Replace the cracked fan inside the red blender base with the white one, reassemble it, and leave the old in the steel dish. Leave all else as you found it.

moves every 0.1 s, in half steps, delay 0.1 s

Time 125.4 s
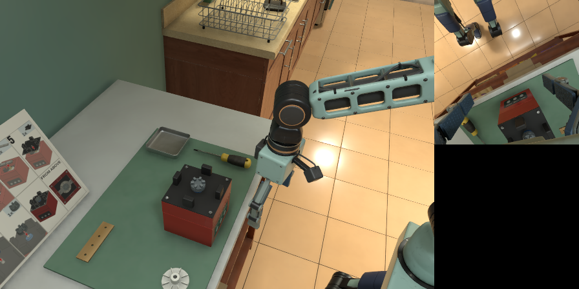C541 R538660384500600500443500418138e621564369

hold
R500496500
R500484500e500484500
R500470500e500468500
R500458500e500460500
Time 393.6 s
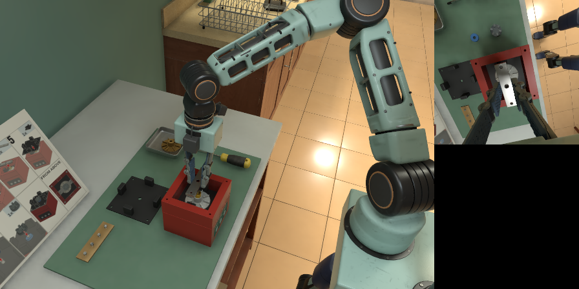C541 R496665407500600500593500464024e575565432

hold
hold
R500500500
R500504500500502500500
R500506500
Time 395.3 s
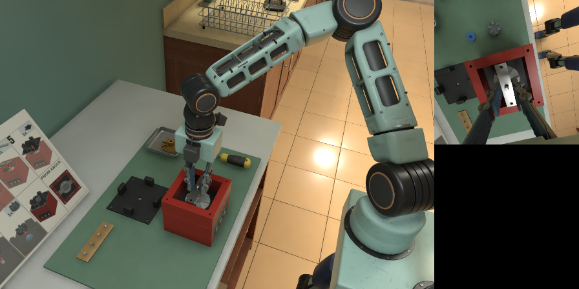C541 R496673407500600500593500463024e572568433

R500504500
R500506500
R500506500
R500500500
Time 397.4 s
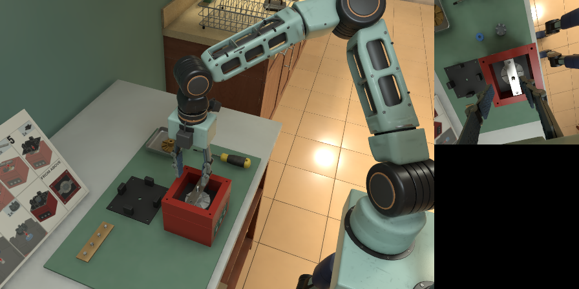C541 R492663409500600500593501463059e572565431

R382506544499500498540e406560502
R384530543501500502540e404568497
R396560541501500502537e412576494
R411586535e422582492
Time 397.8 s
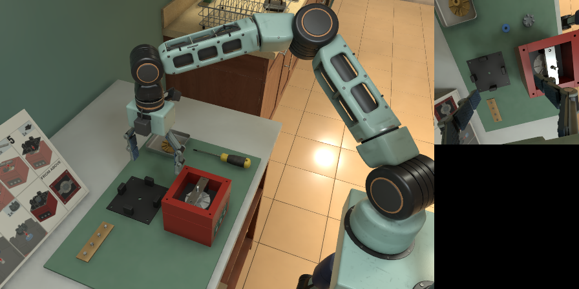C541 R466665419501600499593499463122e553578432

R437604525e440576495
R457612517e459568499
R478592511e475552503
R491566504
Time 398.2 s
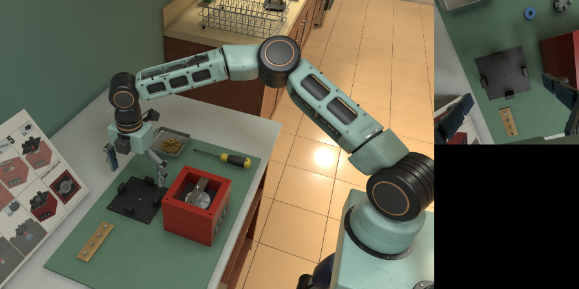C541 R454687424501600499593498463138e538595430

R498538501
R500520500
hold
R500502500
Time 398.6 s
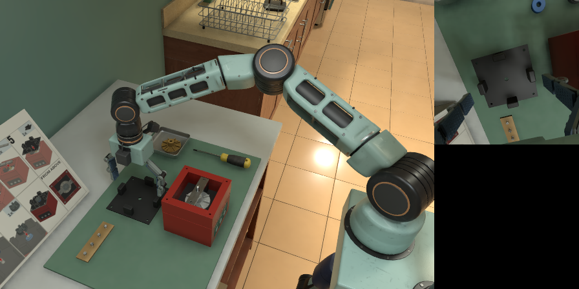C541 R453694424500600500593500463138e537600430

hold
hold
R500520500
R501540502
R500548500500498500500
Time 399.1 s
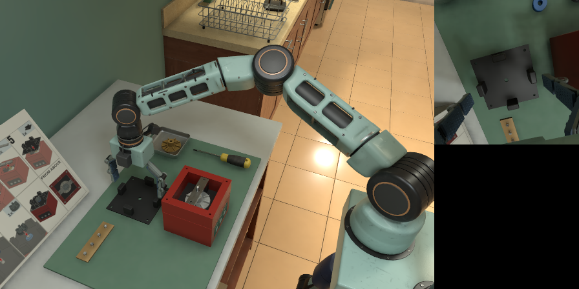C541 R453697424500600500593500463138e536601431

R500540500
R500528500
R501516502
hold
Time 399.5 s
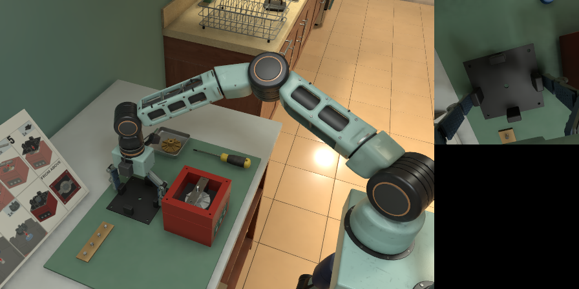C541 R453705424500600500593500464138e535605431

hold
R500500500500500500460
R500500500500500500460
R500500500500500500460
